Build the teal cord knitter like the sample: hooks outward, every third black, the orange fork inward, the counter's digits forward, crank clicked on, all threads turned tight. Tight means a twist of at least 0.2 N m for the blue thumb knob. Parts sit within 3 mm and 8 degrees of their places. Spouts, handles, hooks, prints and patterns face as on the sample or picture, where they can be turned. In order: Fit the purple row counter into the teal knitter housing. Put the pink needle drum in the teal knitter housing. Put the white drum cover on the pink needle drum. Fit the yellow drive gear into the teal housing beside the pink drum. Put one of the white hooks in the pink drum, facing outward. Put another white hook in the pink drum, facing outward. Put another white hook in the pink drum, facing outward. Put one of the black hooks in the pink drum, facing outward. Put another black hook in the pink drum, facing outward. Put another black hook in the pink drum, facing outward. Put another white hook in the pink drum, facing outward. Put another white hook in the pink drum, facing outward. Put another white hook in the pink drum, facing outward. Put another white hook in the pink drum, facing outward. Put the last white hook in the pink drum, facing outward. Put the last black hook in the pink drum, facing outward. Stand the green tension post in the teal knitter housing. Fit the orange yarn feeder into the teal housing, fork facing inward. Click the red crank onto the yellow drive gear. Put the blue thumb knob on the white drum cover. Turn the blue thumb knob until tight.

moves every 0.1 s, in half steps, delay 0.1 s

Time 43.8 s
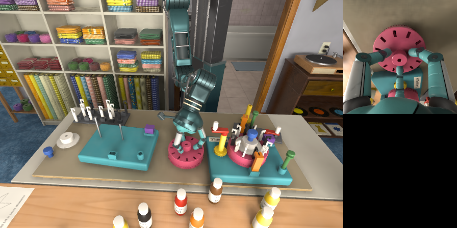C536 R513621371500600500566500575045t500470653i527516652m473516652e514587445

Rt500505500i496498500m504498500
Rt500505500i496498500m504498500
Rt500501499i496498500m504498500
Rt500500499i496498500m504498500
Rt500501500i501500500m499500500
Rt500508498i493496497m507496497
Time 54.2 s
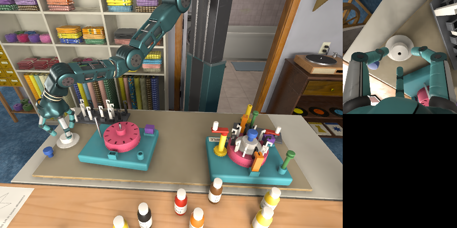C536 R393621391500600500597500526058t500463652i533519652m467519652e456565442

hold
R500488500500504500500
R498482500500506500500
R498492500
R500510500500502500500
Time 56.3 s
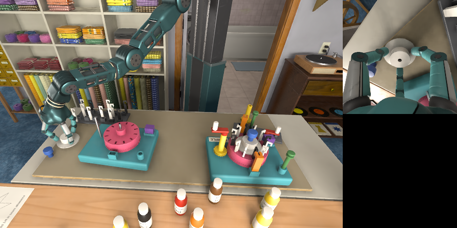C536 R393628391500600500596500528058t500462652i533519652m467519652e456565442

Rt500503500i498499500m502499500
Rt500505500i496498500m504498500
Rt500505500
Rt500505500i496498500m504498500
Rt500505500i496498500m504498500
Rt500505500m504498500
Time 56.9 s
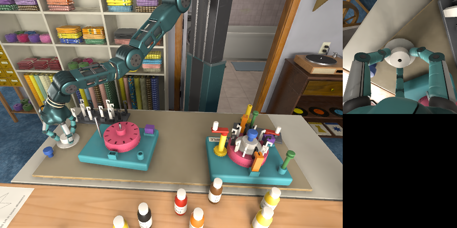C536 R393628391500600500596500528049t500468652i529517652m471517652e456565442

Rt500499500i496498500m499500500
Rt500503499i497498499m504498499
Rt500507497i492496497m509495497
Rt500512496i488493495m515492495
Rt500512496i487493495m514492494
hold
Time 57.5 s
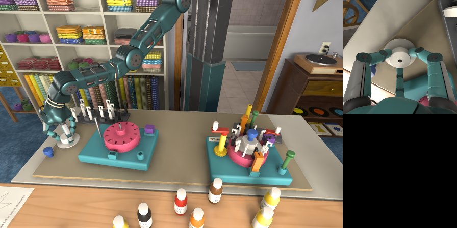C536 R393628391500600500596500528043t500471652i526515652m473516652e456565442

hold
R500484500m513492495
R500464500
R502442498
R506428496500498500500
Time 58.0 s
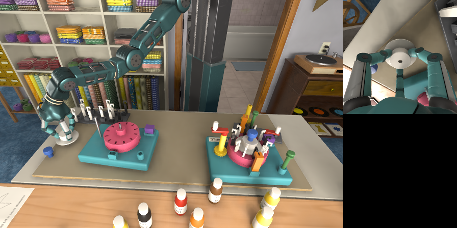C536 R393623391500600500596500527042t500472652i526515652m474515652e456565442

R519412489500494500500
R535406480500492500500
R553410473502488500500
R570418467502486500500
R580428468502484500500
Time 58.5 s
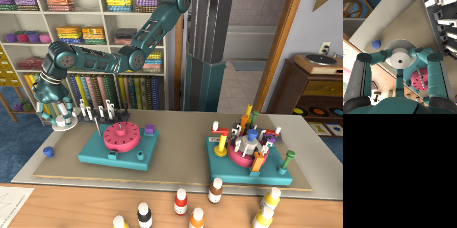C536 R401601386499600500594501534042t500472652i526515652m474515652e459565440

R587438472502482500500
R595450477500482500500
R601458483500480498500
R605468489500480498500
R606478495500480498500
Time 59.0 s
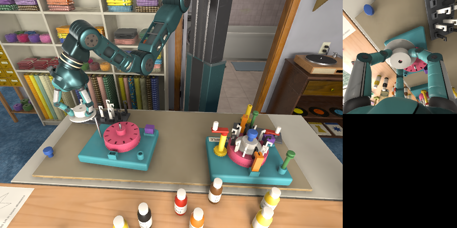C536 R426586380499600500587501549042t500472652i526515652m474515652e469567434

R606492503500480498500
R598504509500480498500
R578518512502482498500
R556530511502488498500
R530540505500494498500
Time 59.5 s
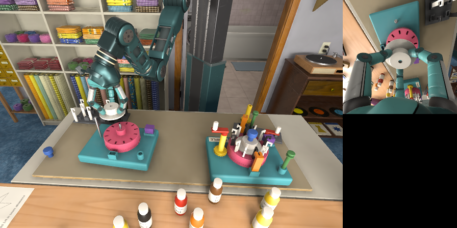C536 R450587381499600500577501563042t500472652i526515652m474515652e481575435

R512546503
R502540500500500498500
R500528500
R500514500
hold
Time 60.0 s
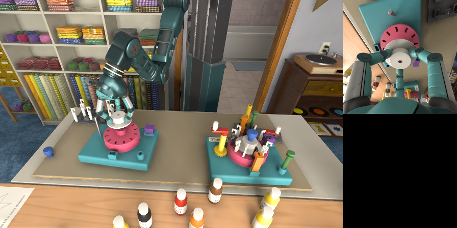C536 R453596382500600500577500564042t500472652i526515652m474515652e485581440

R500500500
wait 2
R498504500500498502500
R498510498
R498514498500498502500
R498514500
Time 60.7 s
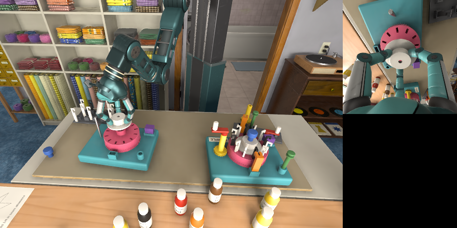C536 R452598381499600500576501565042t500472652i526515652m474515652e485582441

R500514502
R500514502
R500508500
hold
hold
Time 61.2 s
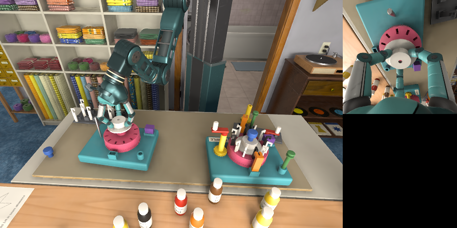C536 R452601381499600500576501565042t500472652i526515652m474515652e486583442

R500510500
R500520500
R500528500
R500530500
R500528502
R500522500t500507498i490495497m510495497
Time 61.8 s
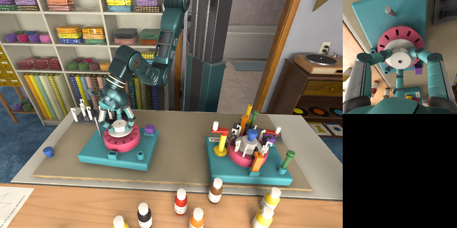C536 R452606381499600500576501565042t500472652i526515652m474515652e487585444

R500514500t500502499i496498499m503498499
Rt500499500i501500500m499500500
Rt500499500i501501500m499501500
Rt500498500i502501500m499501500
Rt500498500i502501500m498501500
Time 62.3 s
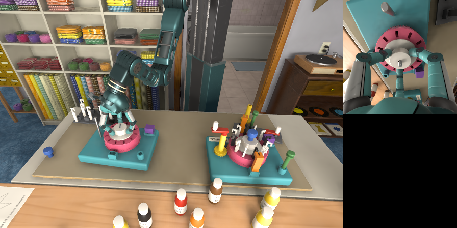C536 R452609381499600500576501565046t500470652i528516652m472516652e487586446

Rt500497500i503501500m497502500
Rt500497500i502501500m498501500
Rt500497500
hold
Rt500498500
Rt500499500
Rm499500500
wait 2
R500484500
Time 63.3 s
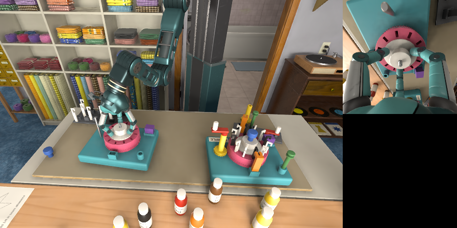C536 R452609381499600500576501565054t500464652i530518652m469518652e487586446

R500464500
R500446500
R502440500
R514446495502496500500
R533456488502492500500t500502500i498499500m502499500
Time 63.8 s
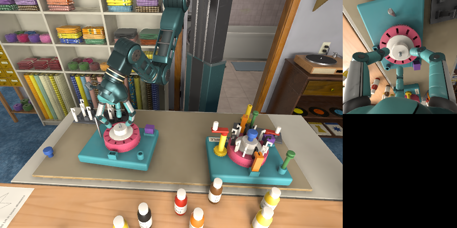C536 R452598381499600500576501565054t500464652i530518652m469518652e486583442

R559464481500486500500t500508500i493496500m507496500
R579468476500482500500t500511500i491495500m510494500
R597474475500478500500t500505499i493496498m507496498
R605478475498476500500t500501500i499500500m501500500
R611482480498476500500t500502500i498499500m502499500
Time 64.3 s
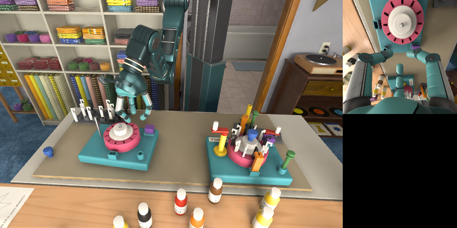C536 R471590376498600500565501576035t500473652i522513651m478513651e492579436

R611484486498476500500t500508498i492495497m509495497
R611486492498474500500t500501501i500500501m500500501
R612488496498474500500t500503499i497498499m503498499
R612490502500474500500t500509496i489494495m511494495
R614492506500474500500t500502499i498499499m502499499
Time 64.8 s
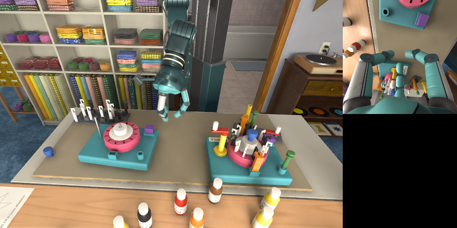C536 R501586373498600497546503589028t500477652i519511651m481511651e507579434

R612494512498474500500t500496502i504502502m496502502
R611494520498474498500
R611496526498474498500
R611496532498474498500i502501501m498501501
R606498537498476498500
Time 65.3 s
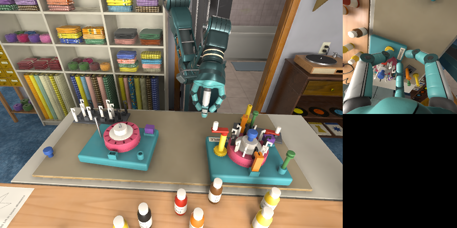C536 R530585377498600495523505597030t500476652i520512652m480512652e522579436

R604498541500476498500
R602502547500474500500
R599502553500474500500
R595504561500474498500
R591506567502474498500
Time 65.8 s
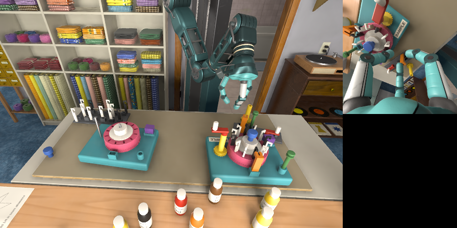C536 R557585389500600494501506600031t500476653i521512652m479512652e535581443

R586510572502474498500
R582510576502474500500
R576516582504474500500
R570520584506476500500
R556524579506480500500
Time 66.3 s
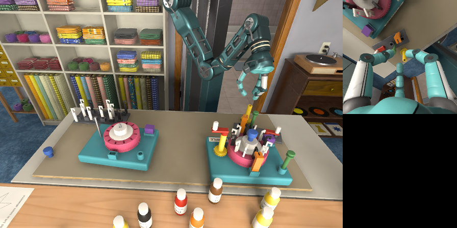C536 R579588409501600497477503597031t500476653i521512652m479512652e545583455

R541526568506484502500
R526534547506488500500
R515542529504492500500
R507550512
R502554502
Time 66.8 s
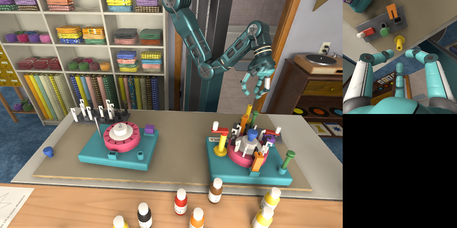C536 R587597423500600501466499594031t500476653i521512652m479512652e546587464

R500546500
R498532500
hold
R500504500
hold
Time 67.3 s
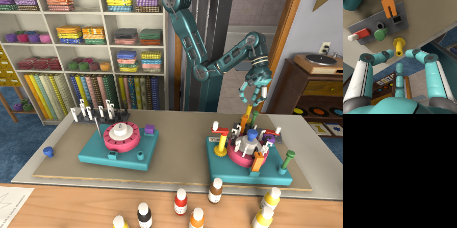C536 R588605423500600501466499594031t500476653i521512652m479512652e541591468

R500500500
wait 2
R500502500498496500500
R502508500498494500500
R502516500500494500500
R502522500500494500500
R500526500
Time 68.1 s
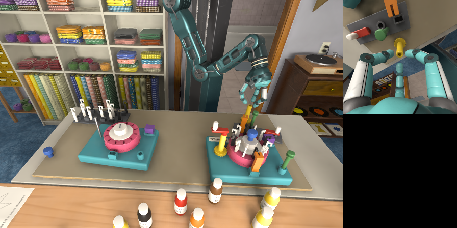C536 R588608423500600500463500593031t500476653i521512652m479512652e540592469

R500526500
R500524500
R500520500
R500512500
hold
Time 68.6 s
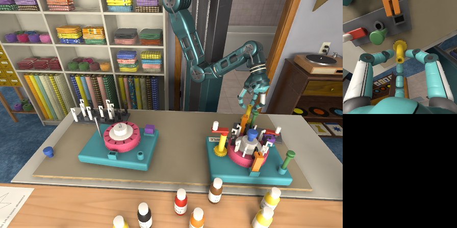C536 R588614423500600500462500592031t500476653i521512652m479512652e537593471

hold
Rt500503500i498499500m502499500
Rt500505500i496498500m504498500
Rt500505500
Rt500505500i496498500m504498500
Rt500505500i496498500m504498500
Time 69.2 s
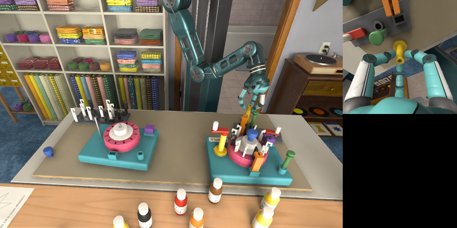C536 R588614423500600500462500592023t500481653i517510652m483510652e537594471

Rt500505500i496498500m504498500
Rt500505500i496498500m504498500
Rt500501499i499499499m501499499
Rt500506497i493496496m507496496
Rt500510494i487492492m513493492
Rt500514493i483490490m516491490
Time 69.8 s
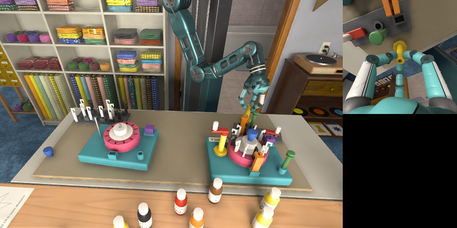C536 R588614423500600500462500592016t500484653i515509652m486508652e537594471

Rt500513494i484491491m515491491
Rt500512494
hold
hold
R500484500
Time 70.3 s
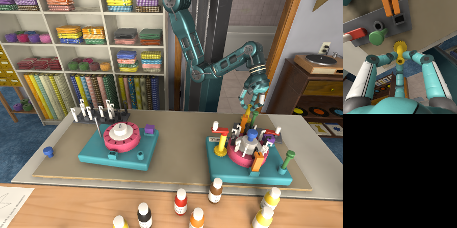C536 R588614423500600500462500592014t500486652i514508652m487508651e537594471

R500466500
R500444500
R500430500
R500422498
R498422496
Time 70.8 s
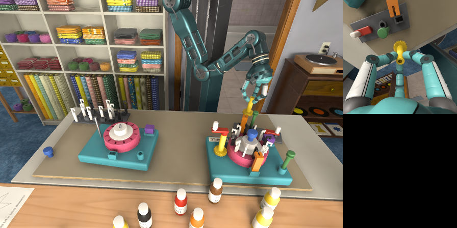C536 R588601423500600500462500592014t500486652i514508652m487508651e541591468

R493430482498504498500
R490438463496508496500
R479444443494512496500
R470446426492516496500
R456452418492522498500
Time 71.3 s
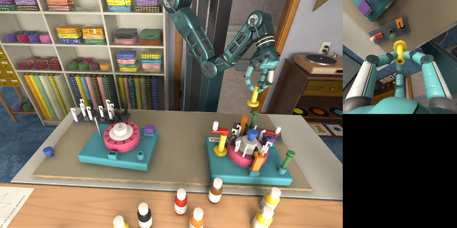C536 R585584414503600496468505595014t500486652i514508652m487508651e548583458

R446460417492524498500
R436466419494524498500
R430468422496524500500
R424472426498526500500
R419476432498526500500
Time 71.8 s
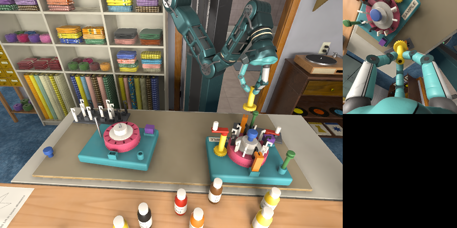C536 R569575392503600491489509599014t500486652i514508652m487508651e545576444

R415478438498526500500
R411478439498526500500
R407482445500526500500
R404484451500526500500
R402486457500526502500
